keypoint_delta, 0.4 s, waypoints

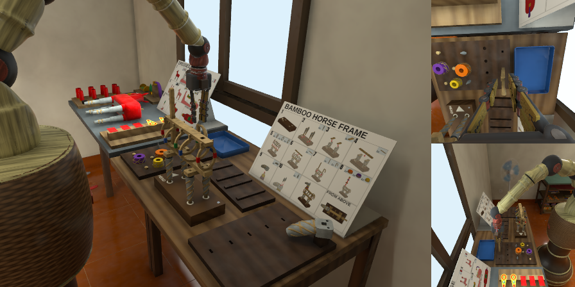R -60 439 1212, -1 100 0, 83 1 55, 28. Base. Camera 1320, 1 42 91, 100 -2 0

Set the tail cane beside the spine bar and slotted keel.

R499528502 B500500500
